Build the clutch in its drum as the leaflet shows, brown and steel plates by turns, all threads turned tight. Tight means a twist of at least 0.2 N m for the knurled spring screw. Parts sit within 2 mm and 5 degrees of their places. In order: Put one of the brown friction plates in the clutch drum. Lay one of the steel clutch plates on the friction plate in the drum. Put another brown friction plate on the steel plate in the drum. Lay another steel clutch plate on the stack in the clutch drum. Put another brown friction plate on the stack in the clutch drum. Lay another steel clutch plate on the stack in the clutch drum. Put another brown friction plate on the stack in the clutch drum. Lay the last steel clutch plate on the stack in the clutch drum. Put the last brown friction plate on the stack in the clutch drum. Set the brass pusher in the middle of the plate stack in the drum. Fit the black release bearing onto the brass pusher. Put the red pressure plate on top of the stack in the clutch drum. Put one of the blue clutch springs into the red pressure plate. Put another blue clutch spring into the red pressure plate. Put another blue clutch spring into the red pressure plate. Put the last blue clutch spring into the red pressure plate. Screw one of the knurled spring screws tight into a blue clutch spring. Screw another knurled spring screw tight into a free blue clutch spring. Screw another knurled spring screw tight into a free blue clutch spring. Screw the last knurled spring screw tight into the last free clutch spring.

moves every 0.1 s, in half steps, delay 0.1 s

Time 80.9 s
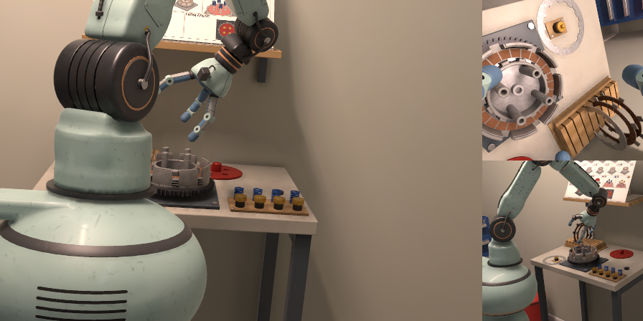C513 R474560597439579497442458569125t500430646i561535647m439535647e479454543

B473467500
B476471500
B479475500
B484482500
B489488500
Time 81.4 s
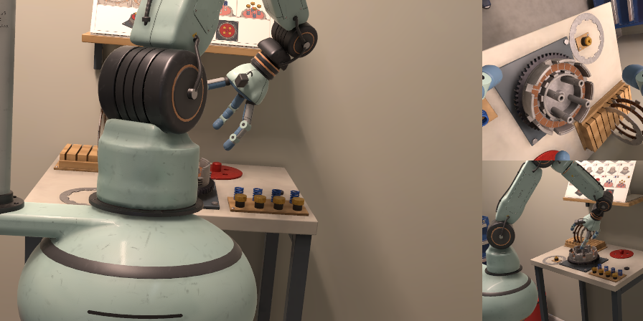C513 R491560586439579497442457569125t500430646i561535647m439535647e497454531

hold
hold
hold
hold
hold
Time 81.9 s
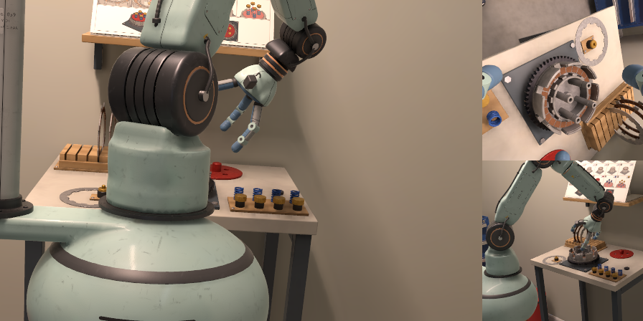C513 R495560583439579497442457569125t500430646i561535647m439535647e500454528

hold
Rt500498500i501501500m499501500
Rt500495501i504503500m496503500
Rt500494501i508505500m492505500
Rt500494501i508505500m492505500
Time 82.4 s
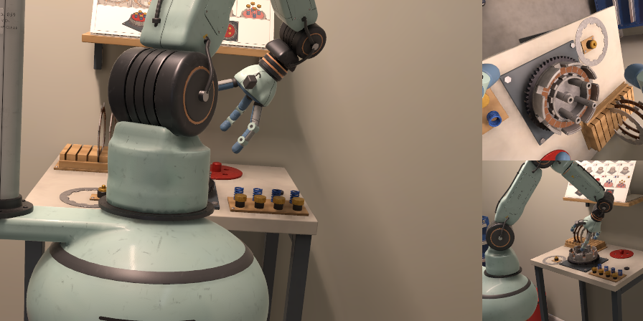C513 R495560583439579497442458569132t500426647i564537647m436537647e500454528

Rt500496500
Rt500495499m498501500
hold
hold
R489502500501498497500t500504500i496498500m504497500
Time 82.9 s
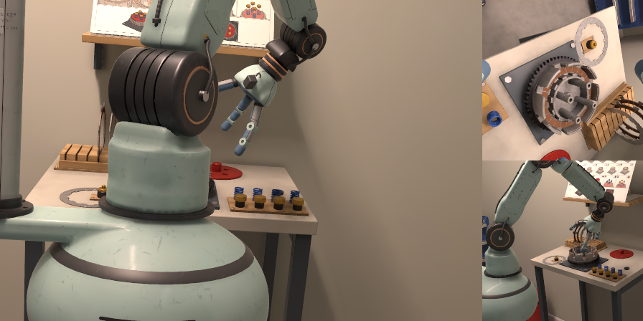C513 R495560583439579497442458569142t500418647i571541647m429541647e501454528

R476508500502494495500t500513500i490494500m510494500
R456514500505490491500m510494500
R441518500506488489500t500510500i492495499m509495500
R428520501506486484500t500506500i492495499m509495500
R421524500508484483500t500505500i491495500m509495500
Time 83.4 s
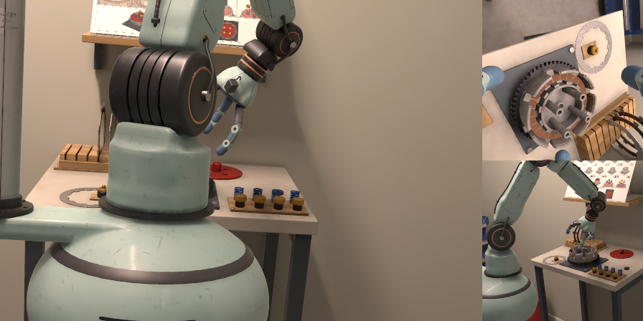C513 R485564583445584495433460563120t500432647i559534647m441534647e495452528

R417526500508484483500t500505500i490495500m509495500
R415528500507484482500t500506500i490494500m509495500
R415528500507482482500t500507500i490494500m509495500
R416530498508482483500t500508500i490494500m510494500
R416536498508482483500t500508500i490494496m510494497
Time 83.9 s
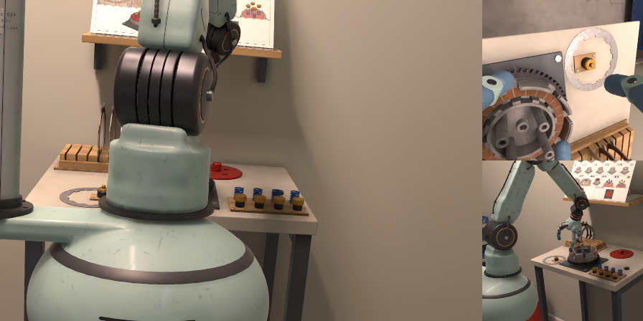C513 R463571583461592493418469548091t500442647i544525647m455526647e482451528

R416538498507482482500t500508500i490494492m510494493
R419538499507482482500t500508500i489494488m510494489
R420540498507482482500t500510498i490494490m511494489
R420540498508484483500t500512492i491495493m509495492
R420542498508484483500t500512489i497498497m503498496
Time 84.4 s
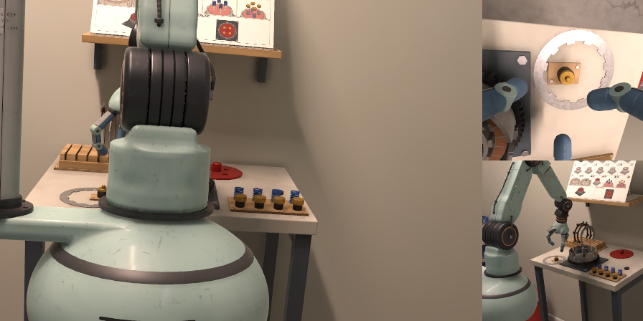C513 R441582582479598494407482531056t500456646i527516634m472516635e468454532

R422540497508484483500t500512489i497498499m502499499
R425540498508484483500t500510493m502499500
R431538498506484484500t500504501i496498498m505497498
R440536498505486487500t500494504i499500500m501499500
R457526497505490491500t500498499
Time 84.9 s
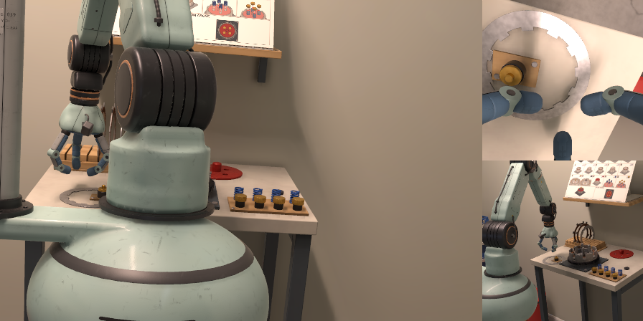C513 R421593582496600499401496516038t500471635i522513632m477513632e452461537

R473516499504494494500t500502496i501501501
R487508499t500505496
hold
Rt500503499i499499499m502499499
Rt500502500i501500500m500501500
Rt500501500m500501500
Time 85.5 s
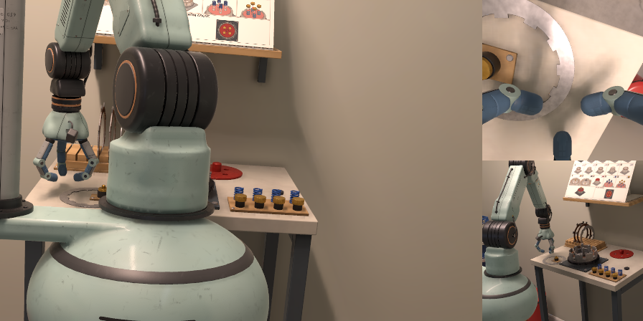C513 R416596582500600501401500512039t500472633i523514632m477513633e445465538

Rm499500500
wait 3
R499506503
R499516503
R501524502
R501524502
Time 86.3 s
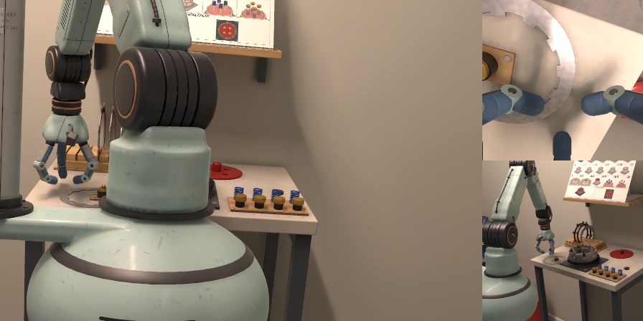C513 R416599582500600501401500512038t500473632i524513632m476513632e445466539

R501522502
R500518500
R500512500
hold
hold
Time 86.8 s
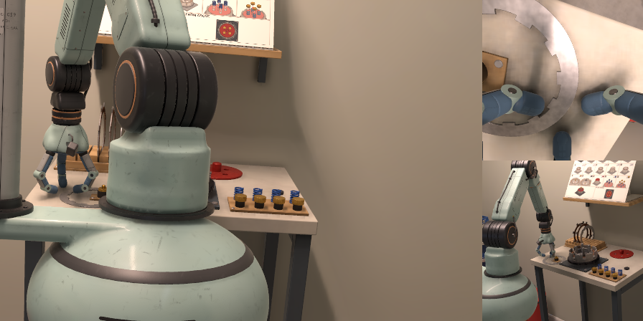C513 R416603582500600501401500512038t500473632i524513632m476513632e444469541

R500500500498500501500
hold
hold
hold
R500502500
R500506500
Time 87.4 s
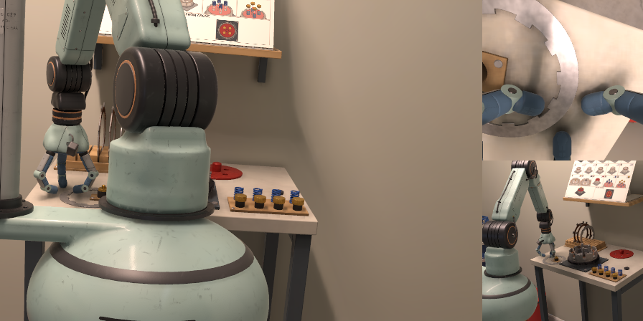C513 R416603583499600500401499512038t500473632i524513632m476513632e444470541

R500508500
R500508500
R500508500
R500508500
R500500500
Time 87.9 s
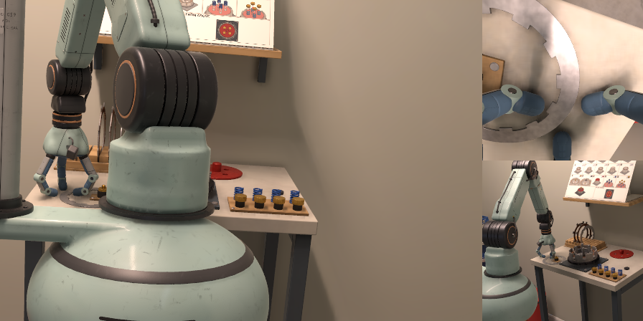C513 R416605583499600500401499512038t500473632i524513632m476513632e443471542

Ri500500501m500501501
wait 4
R498502501i499500500
R498504501
R498506501
R500500500
Rm500500501
hold
hold
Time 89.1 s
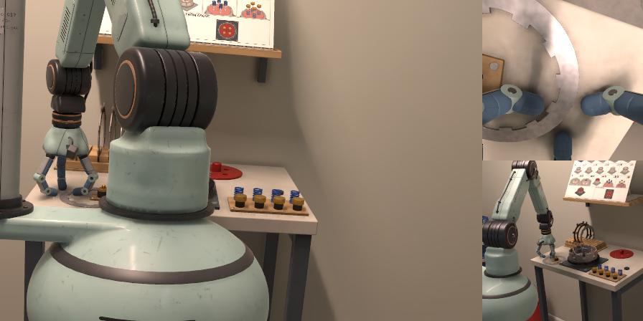C513 R416605583499600500401499512038t500473632i523514633m477513633e443471542

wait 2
Rt500505500i496497500m504498500
Rm504497500
Ri496497500m504497500
Rt500503500i496498500m504497500
Rt500503500i496498500m504498500
R500502500t500503500i496498500m504498500
